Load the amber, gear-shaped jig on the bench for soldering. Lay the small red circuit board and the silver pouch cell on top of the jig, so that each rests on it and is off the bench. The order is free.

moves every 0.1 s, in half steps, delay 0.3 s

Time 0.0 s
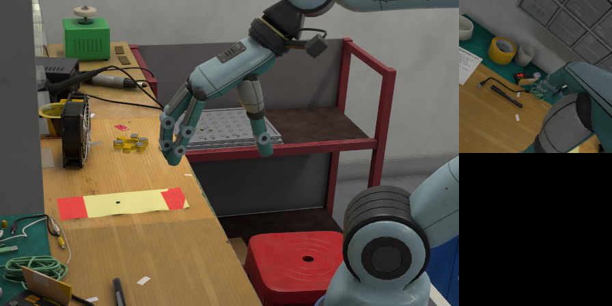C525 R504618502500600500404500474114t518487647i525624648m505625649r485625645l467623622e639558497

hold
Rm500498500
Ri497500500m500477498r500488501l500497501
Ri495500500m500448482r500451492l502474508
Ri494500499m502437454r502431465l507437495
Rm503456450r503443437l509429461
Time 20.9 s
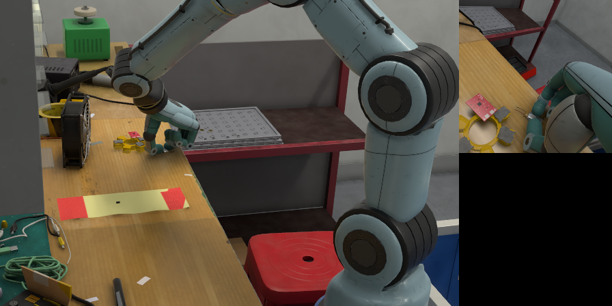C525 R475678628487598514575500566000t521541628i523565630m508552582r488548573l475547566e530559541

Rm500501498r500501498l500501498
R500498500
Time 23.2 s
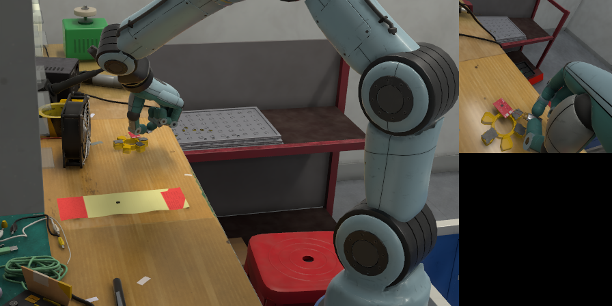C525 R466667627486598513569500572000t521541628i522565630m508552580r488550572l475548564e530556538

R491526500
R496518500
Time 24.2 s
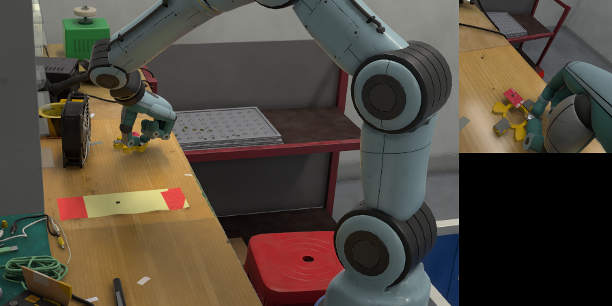C525 R463673627487598514570500571000t521541628i522565630m508552580r488550572l475548564e526559540

Rt500499500i500501500l500500499
Rl500500499
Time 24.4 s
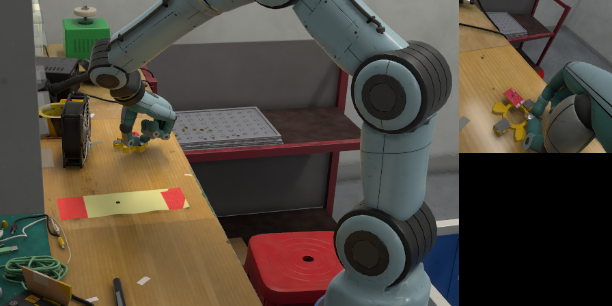C525 R463673627487598514570500571000t521541628i522566630m508552580r488550572l474548565e526559540

Rt500498500i500501500
Rt500498500i500502500
Rt500496500i500503500
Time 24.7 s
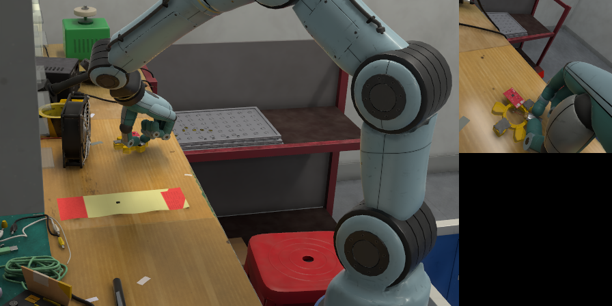C525 R463674627487598513570500571001t521541628i522566630m508553581r488550572l474548564e526559541

Rt500496500i499507500m500500502r500499502l501500502
Rt500498500m500499505r500498504l500500503
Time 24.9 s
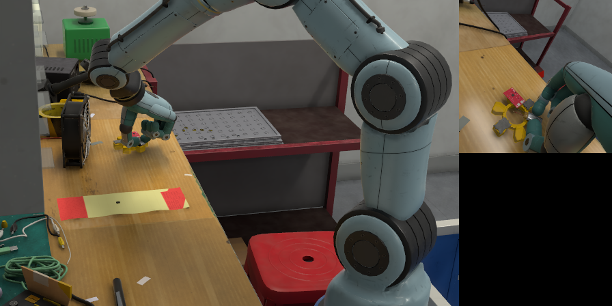C525 R463674627487598513570500571002t521540628i522567630m508553581r488550572l474548564e526559541

Rt500501500m500499506l500500503
R500498500r500499503
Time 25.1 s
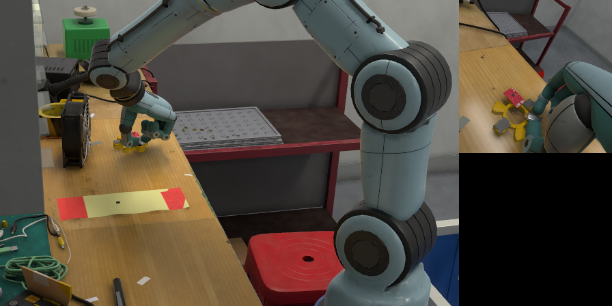C525 R463674627487598513570500571007t521537628i522570630m508553581r488549572l474548565e526559541

R500488500m500500503r500500503l501500502
R500476500
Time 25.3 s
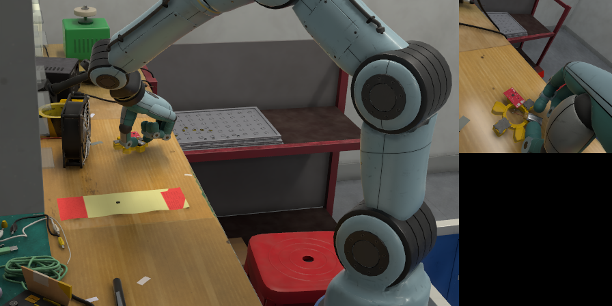C525 R463674627487598514570500571008t521537628i521574630m508552585r488548575l474547567e526559541

R500456500l500500502
R500440500r500500501
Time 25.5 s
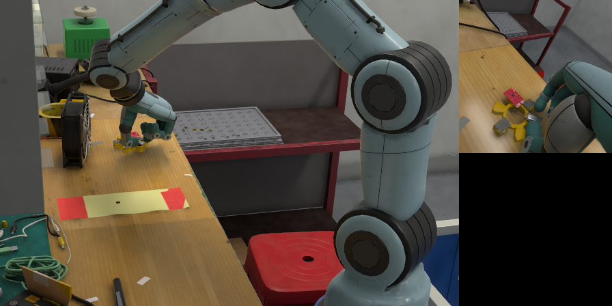C525 R463673627487598513570500571007t521538628i521574630m508551587r488548577l474547568e526559540

R500424500l500499501
R500414500
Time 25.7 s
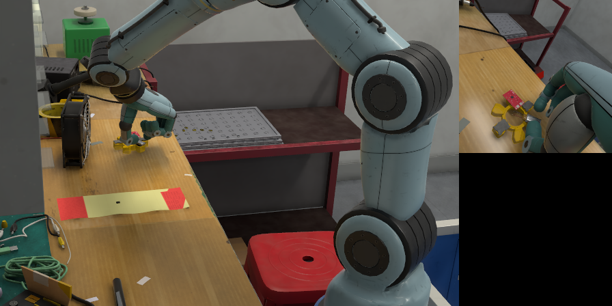C525 R463670627487598514570500571007t521538628i521574630m508551588r488548578l474547569e527558540

R500418500l501499501
R500426500
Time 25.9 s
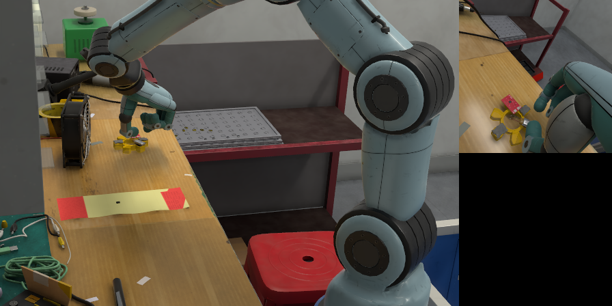C525 R463664627486598514570500571007t521538628i521574630m508551588r488548579l474547570e529556538

R500442500
R500458500
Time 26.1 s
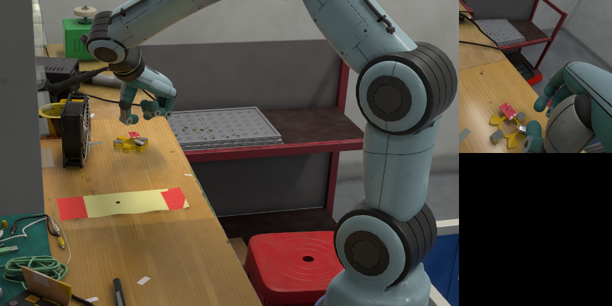C525 R463657627486598514570500571007t521538628i521574630m508551588r488548579l474546570e531554537

R500476500
hold
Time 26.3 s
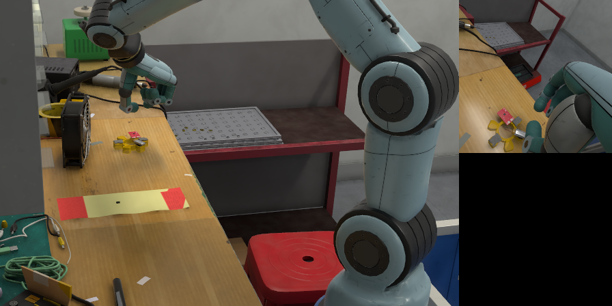C525 R463651627486598514570500571007t521538628i521574630m508551588r488548579l475546571e532553536

hold
hold
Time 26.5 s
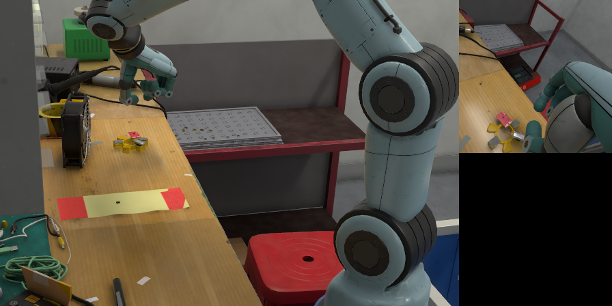C525 R463649627487598514570500571007t521538628i521574630m508551588r488548579l475546571e533552535

hold
hold
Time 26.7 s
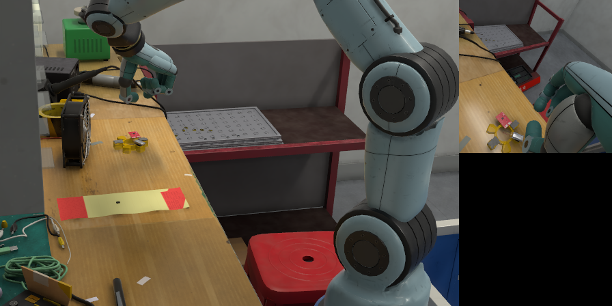C525 R463648627487598513570500571007t521538628i521574630m508551588r488548579l475546571e533552535

hold
hold
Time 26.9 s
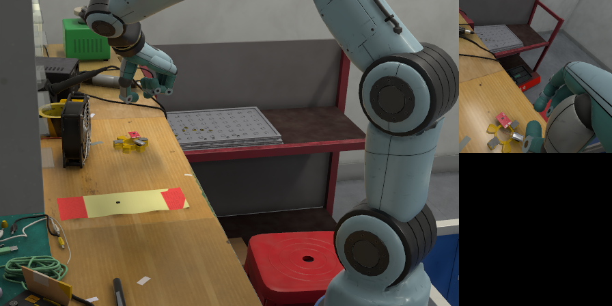C525 R463648627487598514570500571007t521538628i521574630m508551588r488548579l475546571e533552535

hold
hold
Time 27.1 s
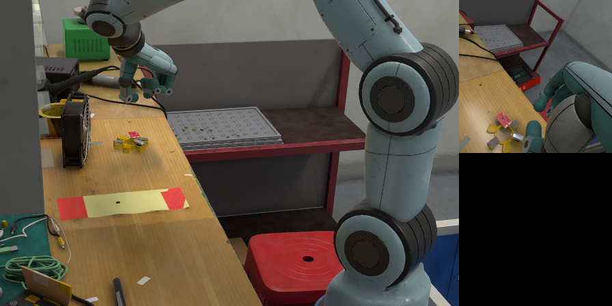C525 R463649627487598514570500571007t521538628i521574630m508551588r488548579l475546571e533552535

hold
hold
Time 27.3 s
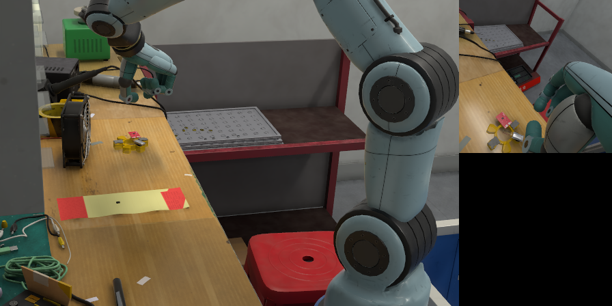C525 R463649627487598514570500571007t521538628i521574630m508551588r488548579l475546571e533552535

done
